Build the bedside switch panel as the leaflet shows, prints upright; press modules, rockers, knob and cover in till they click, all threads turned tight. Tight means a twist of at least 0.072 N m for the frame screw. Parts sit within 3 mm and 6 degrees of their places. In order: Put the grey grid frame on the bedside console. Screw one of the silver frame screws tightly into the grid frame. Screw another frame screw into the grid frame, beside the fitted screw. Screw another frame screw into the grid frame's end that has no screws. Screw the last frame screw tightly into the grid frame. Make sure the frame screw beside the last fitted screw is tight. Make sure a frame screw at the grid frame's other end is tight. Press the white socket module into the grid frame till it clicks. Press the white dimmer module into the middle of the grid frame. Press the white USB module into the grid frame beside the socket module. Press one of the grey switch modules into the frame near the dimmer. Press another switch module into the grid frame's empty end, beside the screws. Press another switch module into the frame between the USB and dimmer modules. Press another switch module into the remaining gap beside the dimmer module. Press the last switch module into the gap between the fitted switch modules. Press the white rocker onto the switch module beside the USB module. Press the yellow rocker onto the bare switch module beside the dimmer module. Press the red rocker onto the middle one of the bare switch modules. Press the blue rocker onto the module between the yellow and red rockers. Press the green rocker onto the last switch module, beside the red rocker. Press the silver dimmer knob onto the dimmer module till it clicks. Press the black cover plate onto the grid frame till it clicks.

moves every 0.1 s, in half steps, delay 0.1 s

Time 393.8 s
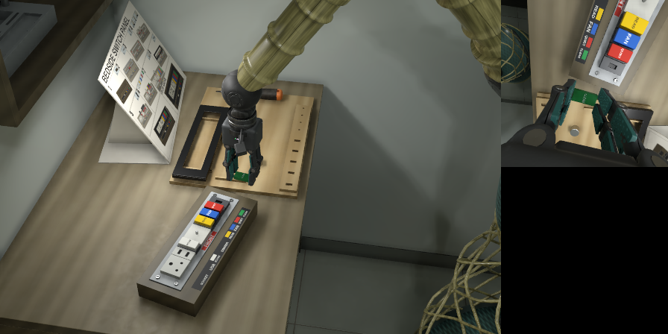C541 R491744526501600501407501536041e562590505

R443498455499510502500
R461498469
R478500483499502502500
R491506493
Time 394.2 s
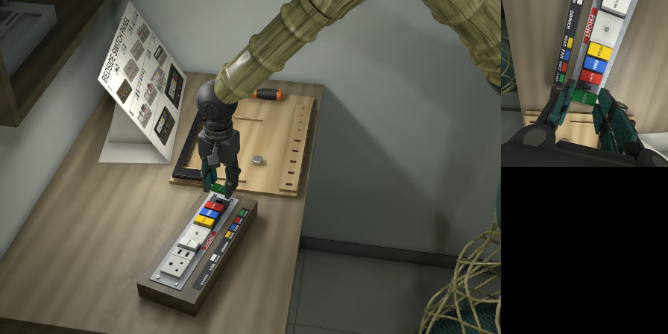C541 R480744517501600500409501541041e558597496

R497516498
R500520500
R500516500
R500506500
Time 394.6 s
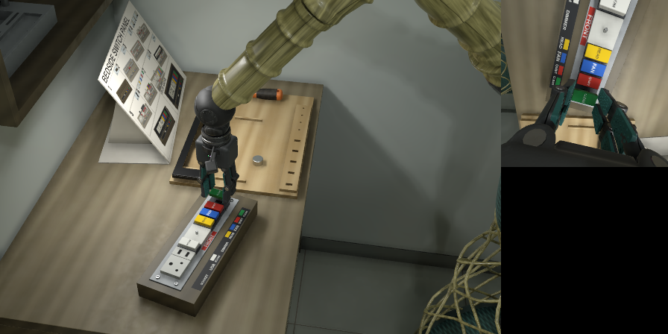C541 R479748516501600500409501541041e556600497

R500500500
hold
hold
R500506500502502501500
R500512500
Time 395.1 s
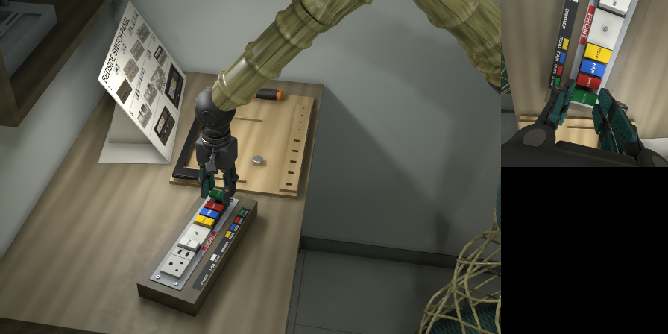C541 R479748517500600500409500542041e556600496

R501512498
R501508498
R500506500
R500506500
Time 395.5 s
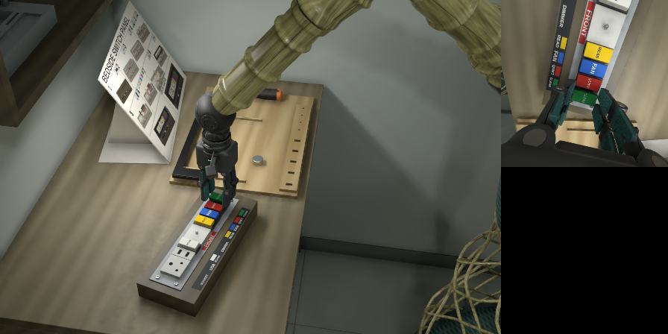C541 R479751517500600501409500542041e555601496

R501506498501500498500
R501506498
hold
R500506500
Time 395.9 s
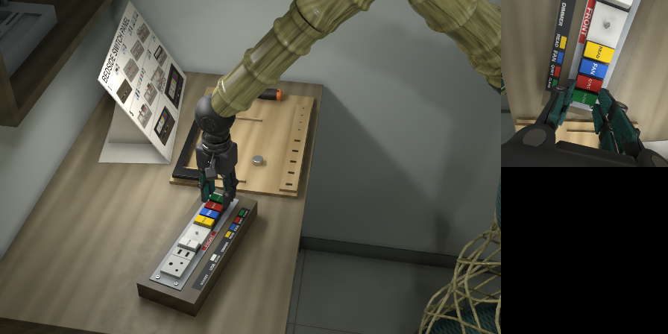C541 R479751516500600501409500542041e555602496

hold
hold
R500506500500500500512
hold
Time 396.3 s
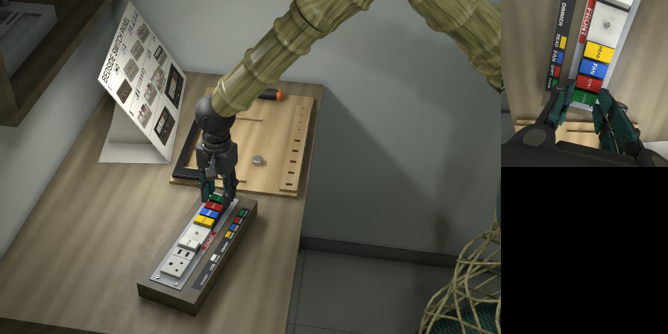C541 R479752516500600501409500542041e554602496

hold
hold
R501492498
R501482498
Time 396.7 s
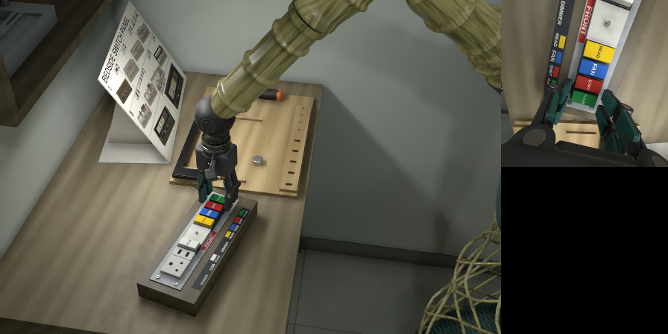C541 R479753516500600501409500542054e554602496

R508482496
R519490492
R528496487
R532502485
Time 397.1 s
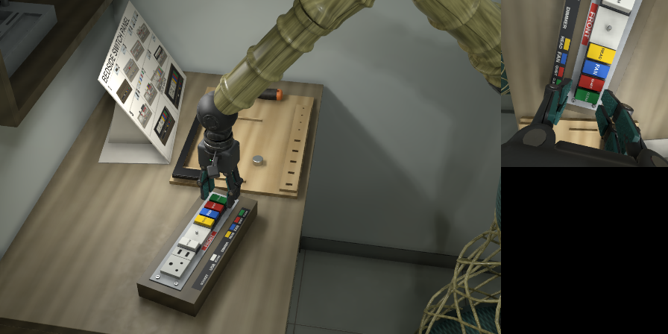C541 R481750516500600501409500542054e557600495

R526508487
R515514494
R504516498
R500516500
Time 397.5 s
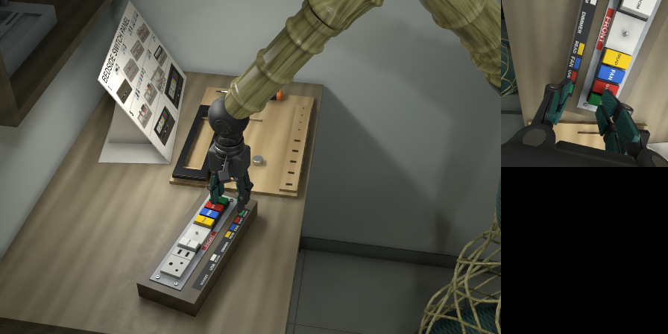C541 R486751513500600501409500542054e559599494

R501518498
R501522498
R503522500498500496500
hold
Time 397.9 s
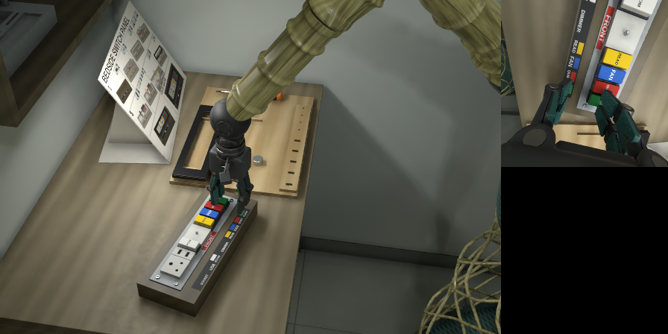C541 R486752513498600501409498542054e558599493

hold
R504506498498500493484
R504490498
R504476498
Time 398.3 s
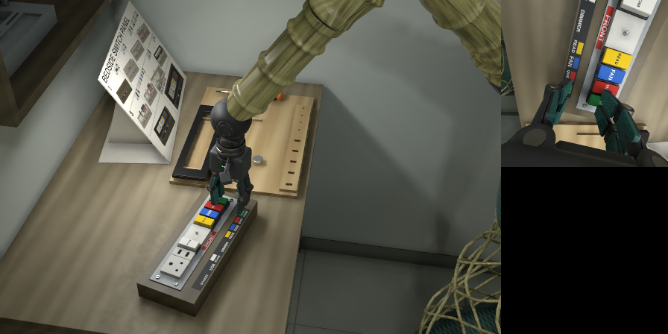C541 R486752513498600501409498542050e559599494

R503468502
R506488515
R509512530
R514516550
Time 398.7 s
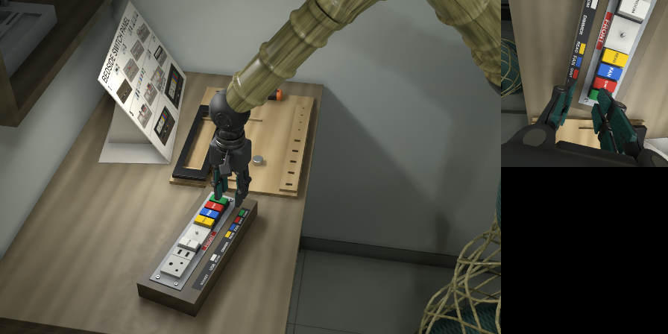C541 R487747514500600500409500542039e561596495

R522504569
R528496584
R534498596500498500500e495476578
R533502600e496478583
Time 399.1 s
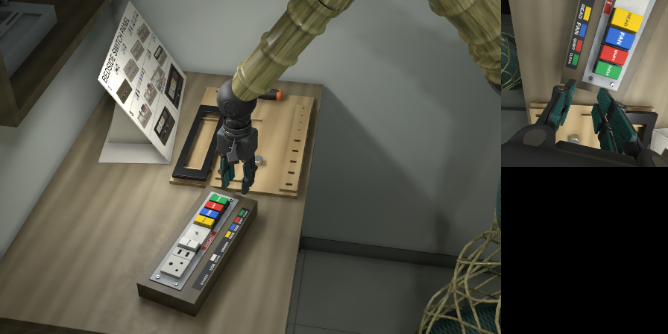C541 R492749531500600500409500542039e558592510

R533500597
R533500594
R530498588502500501500
R526502574
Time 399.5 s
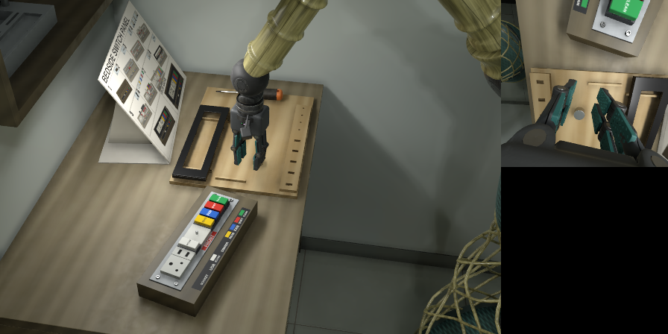C541 R500749552500600499409500541039e558589527

R520506559
R512514537
R506520518
R502518507
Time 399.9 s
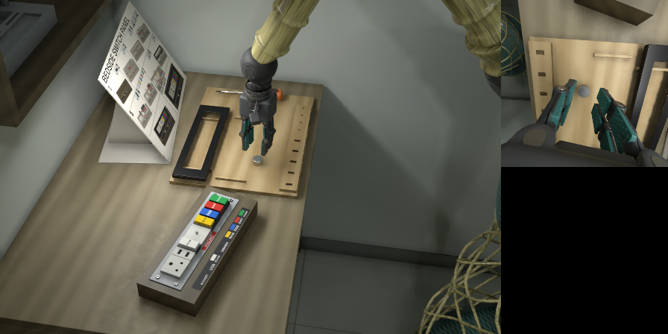C541 R503752564500600500409500541039e556590535

R502512501
hold
hold
hold
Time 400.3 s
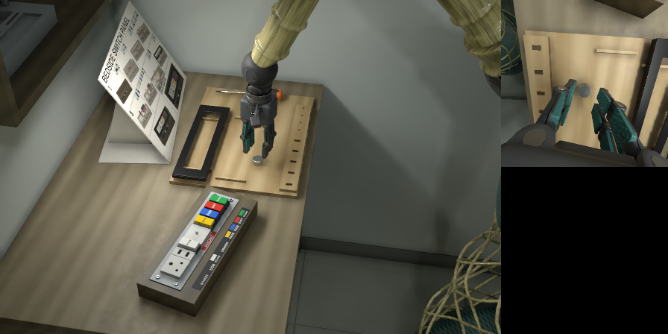C541 R504754564500600500409500541039e555591535

R500518500
R500534500
R500534500
R500522500501500498500
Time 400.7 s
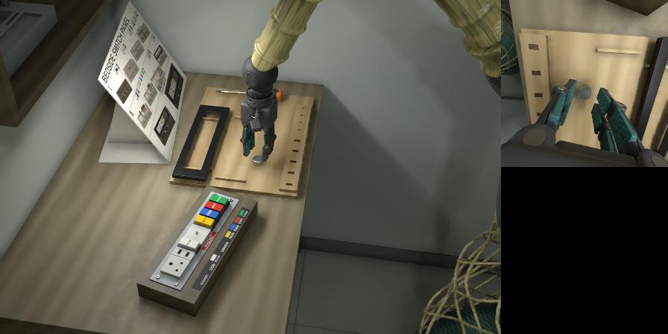C541 R504758564500600500409500541039e553593536

R501512498
R500508497
R500506500
R500506500
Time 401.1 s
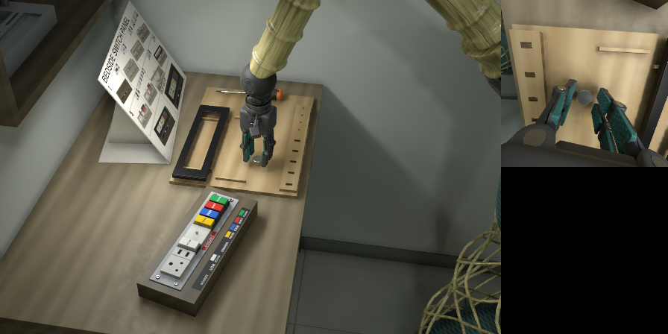C541 R504761564501600501409500541039e550596536

hold
hold
hold
hold
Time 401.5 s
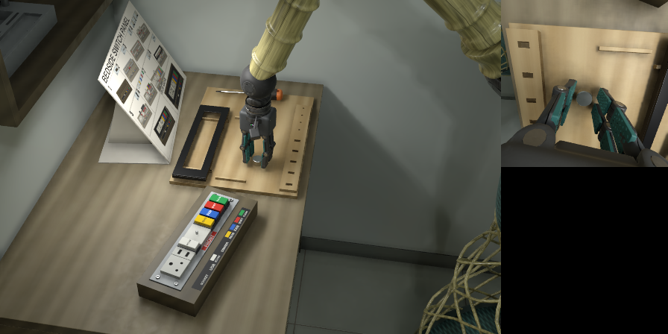C541 R504762564501600501409500541039e550596537

R500498500500500500461
hold
hold
R501500498
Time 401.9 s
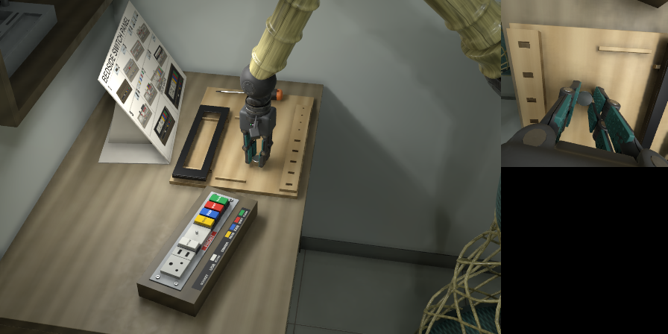C541 R504762564501600501409500541025e550596537

hold
R500492500
R500480500
R503464500
R502452497
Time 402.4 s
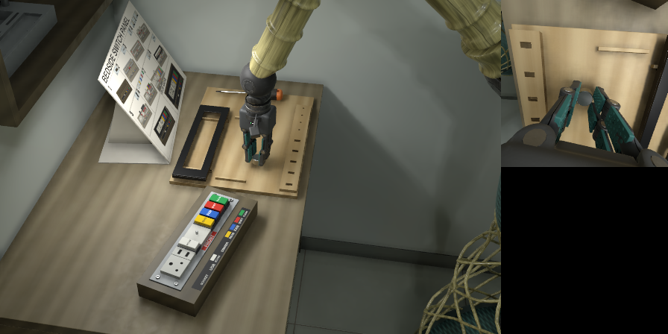C541 R504759564501600501409500541025e553594535

R494442485
R485438470
R475446447
R466458427
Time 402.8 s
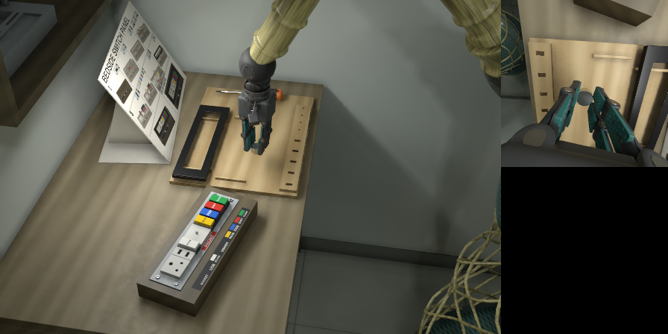C541 R501747560501600501409500541025e560588526

R458476411
R454492403497498500500e499512443
R451500400e495518445
R451502400499500502500e495524438
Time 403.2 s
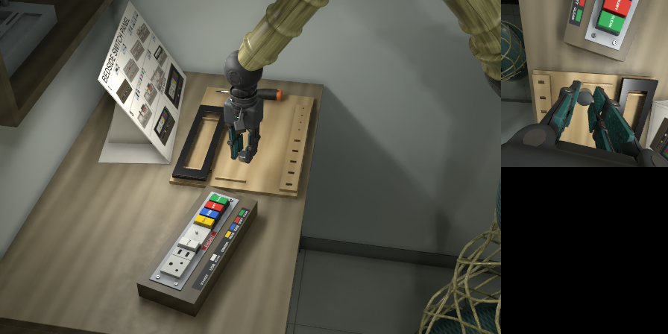C541 R493742543501600501409501541025e561589514

R451500398
R452498396
R453498402
R453500402
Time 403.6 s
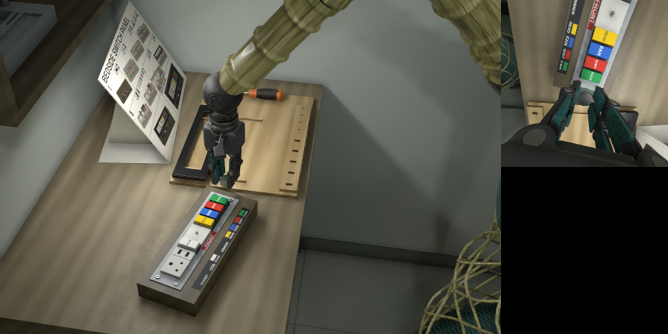C541 R482742520501600501409500541025e560595498

R453500404
R457500410
R465500424
R475500445
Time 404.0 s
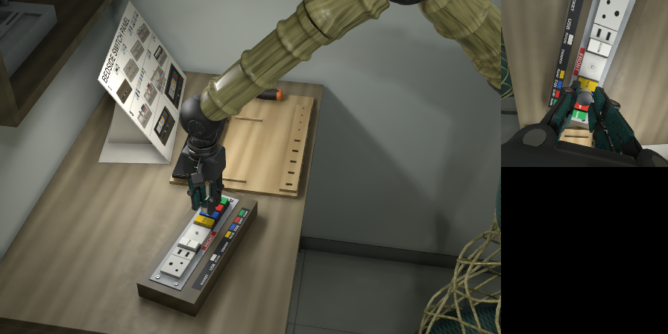C541 R472743500501600501409500541025e559603486

R483498466
R491500483
R498512493
R498520499
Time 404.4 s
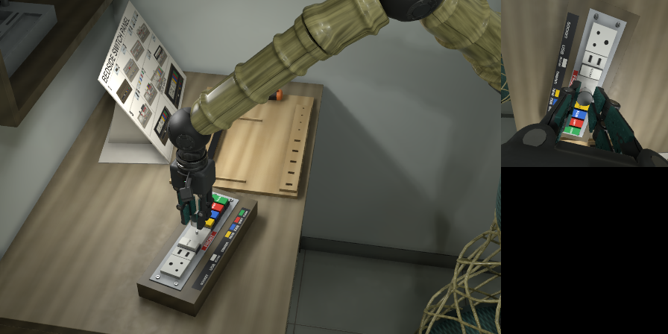C541 R467743491500600500409500541025e558607481

R499518502
R500510500
hold
hold
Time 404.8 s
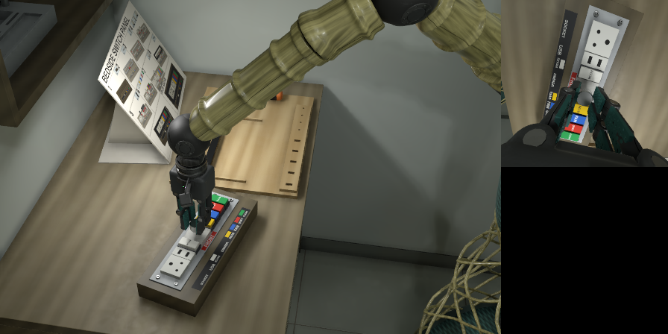C541 R467747491500600500409500541025e557608481

R500500500
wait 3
R500506500
R499510502
R499510502
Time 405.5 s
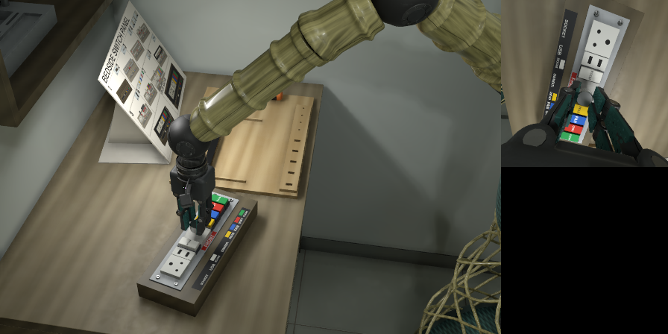C541 R467747491500600500409500541025e557609481

R500508500
R503506500
R501504498
R500506500
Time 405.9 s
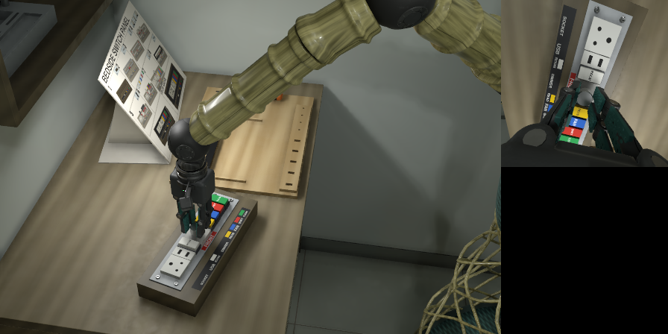C541 R467749491500600500409500541025e556610482

R500506500
hold
hold
hold
R500502500
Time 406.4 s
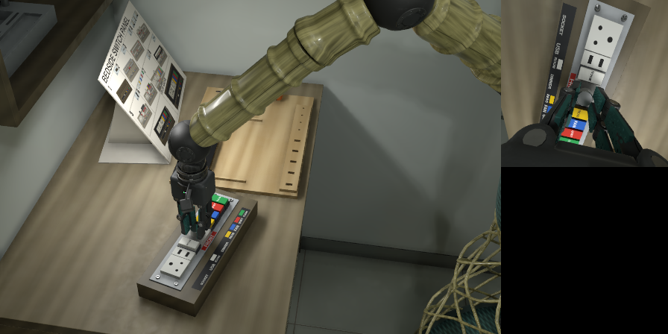C541 R467750491500600500409500541025e555610482

R500508500
R500512500
R500518500
R500522500
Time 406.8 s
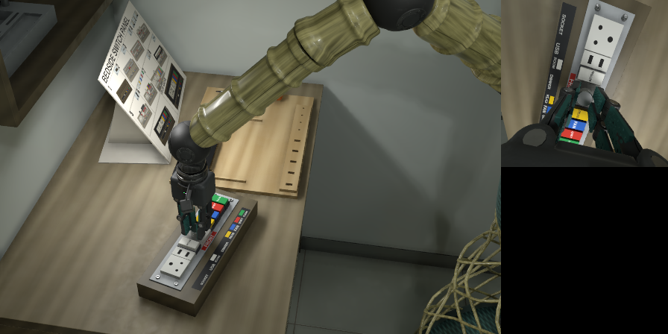C541 R467751491500600500409500541025e555611482

R500522500
R500516500
R500508500
R500504500
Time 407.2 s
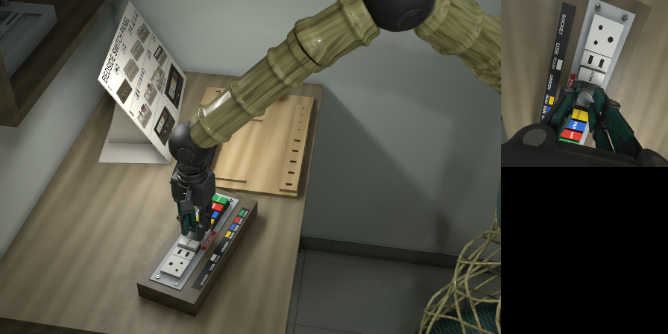C541 R467751491500600500409500541025e555611481

R500500500
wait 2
R500506500
R500514500
R500522500
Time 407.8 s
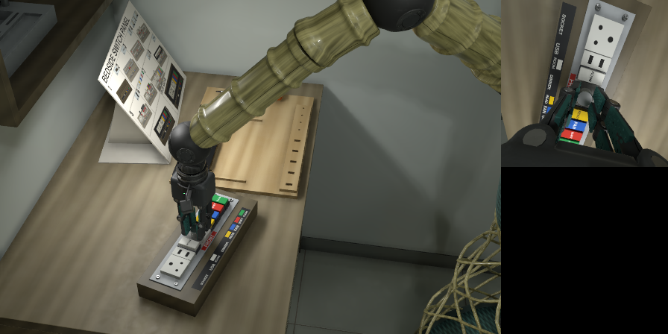C541 R467751491500600500409500541025e555611481

R500526500
R500528500
hold
hold
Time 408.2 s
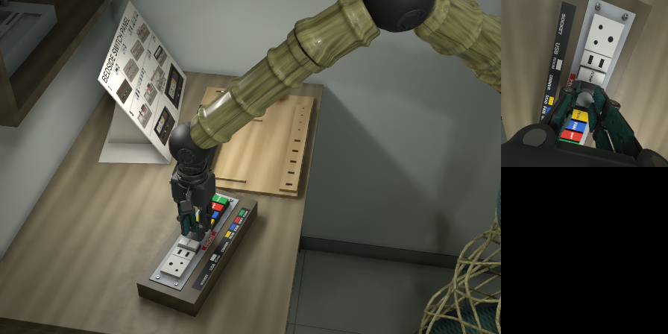C541 R467751491500600500409500541025e554611481

hold
R500514500
R500506500
R500500500
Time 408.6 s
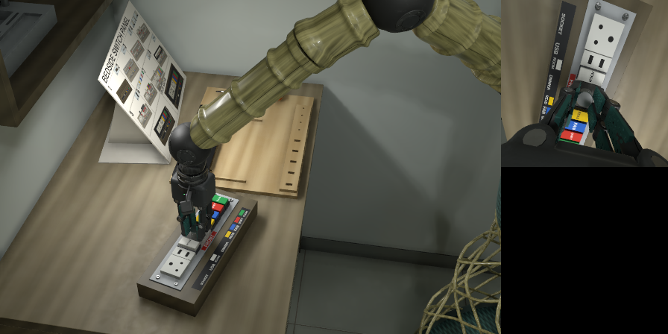C541 R467751491500600500409500541025e555611481

R500496500
R500494500
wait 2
R500494500501500498540
R500494500501500498540
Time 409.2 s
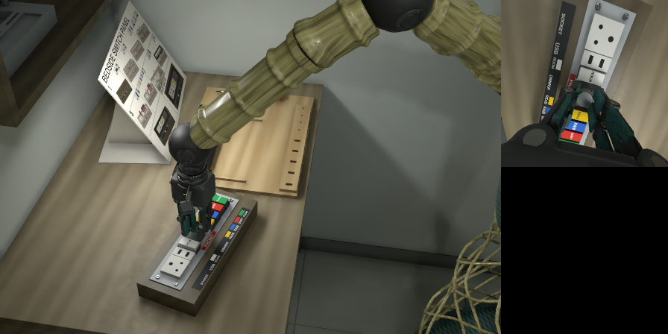C541 R467751491500600500409500541026e555611481

R502498501500500500540
R502502501500500500540
R500502500500500500534
hold
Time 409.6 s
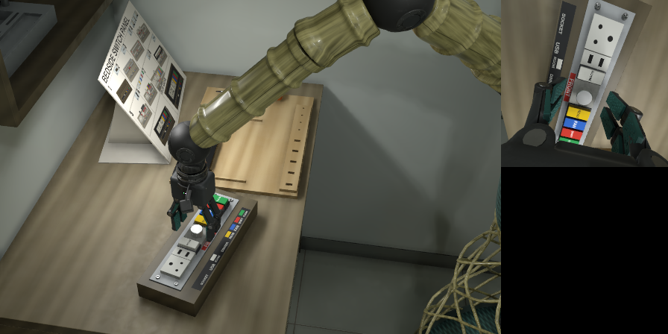C541 R467751491500600501409500541081e555611481

hold
hold
R500494500
R501482498
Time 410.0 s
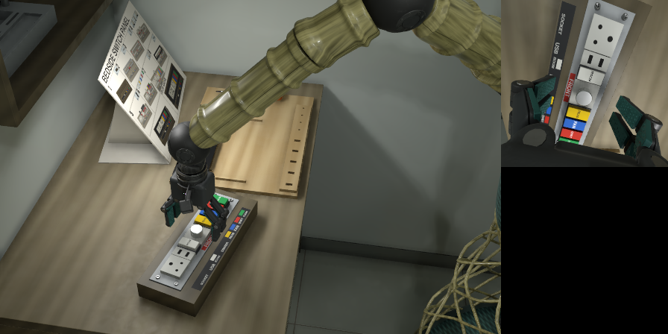C541 R467750491500600501409500541100e555611481

R501478508
R502486527500498500500
R502498550500496500500
R500502574500494500500
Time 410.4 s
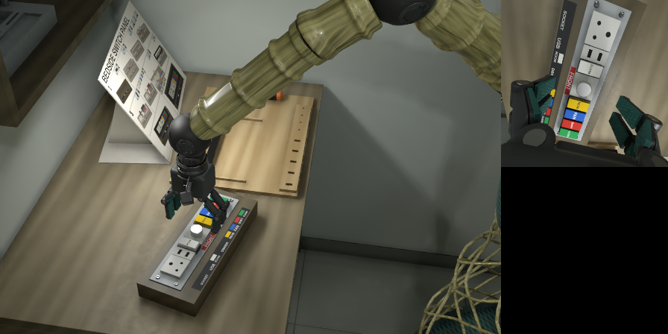C541 R467748497500600501408500539100e555608485

R500500594500494500500
R502498611500494500500
R503498619500492500500
R500500622500492500500
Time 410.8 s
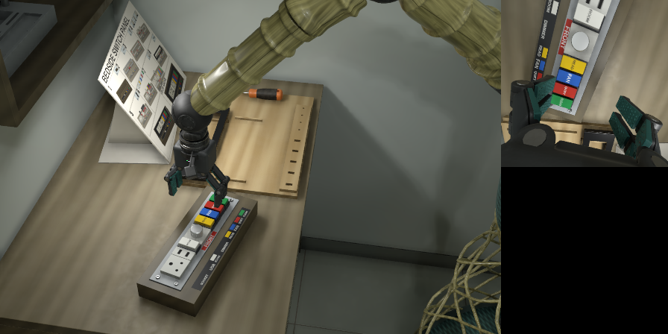C541 R468747520500600500406500534100e551604500

R500500622500492500500
R502500621500492500500
R502500621500494500500
R502500621500494500500
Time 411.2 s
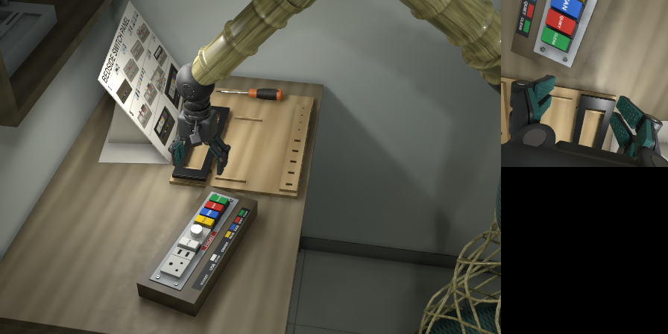C541 R468748543500600500404500529100e547603515

R502498621502492501500
R502498621502492501500
R501500618500494500500
R501500612501494498500
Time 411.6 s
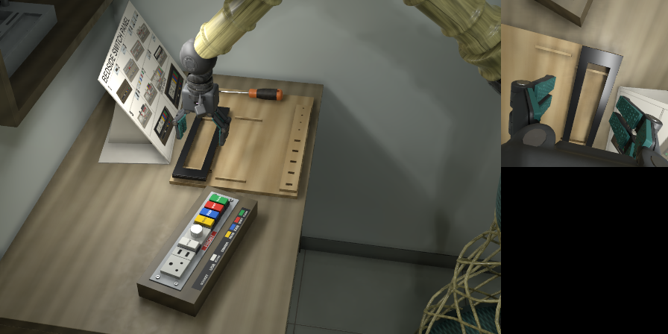C541 R468748570500600499403500524100e545602534

R502500598503494500500
R502498575502494501500
R502508550
R501528528e488520531
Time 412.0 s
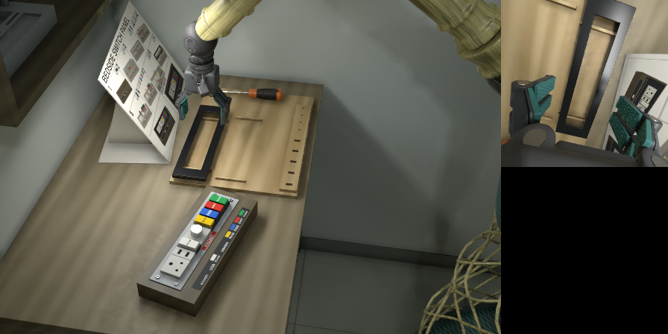C541 R469748590500600499402500519100e544604549

R500538513
R499534504
R500524500
R502512497
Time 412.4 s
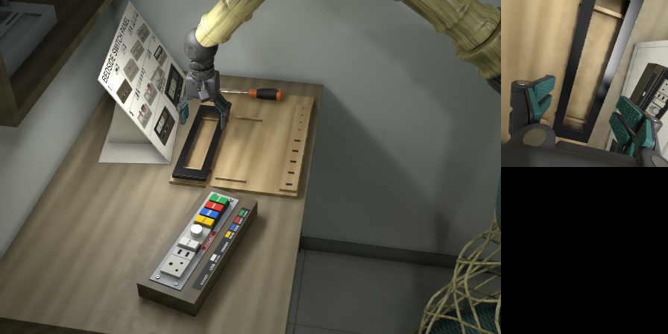C541 R468756593500600500402500519100e541609554

R502506497
R501502498
hold
hold
hold
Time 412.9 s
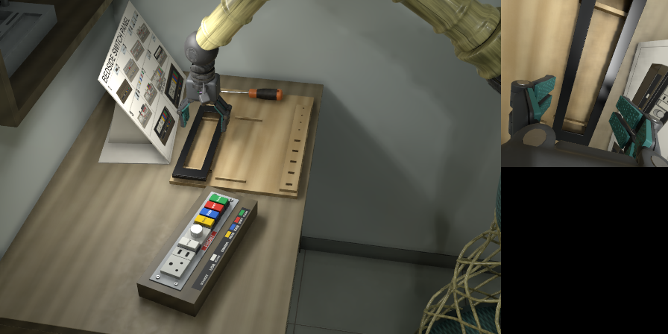C541 R469757593500600500402500520100e540610555

hold
R499500494
R499502489
R498504483500498500500
R497504478
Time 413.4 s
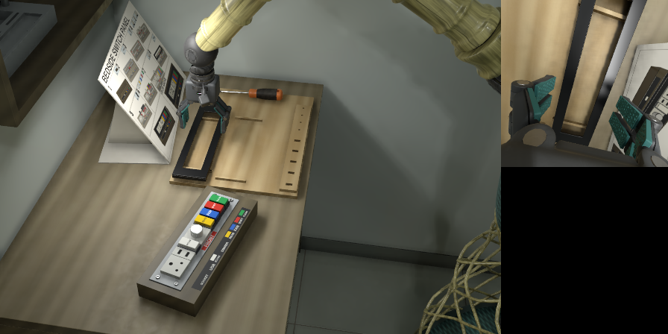C541 R468758591500600500402500519100e540610553

R498504480
R498504483
R499508489
R499512494
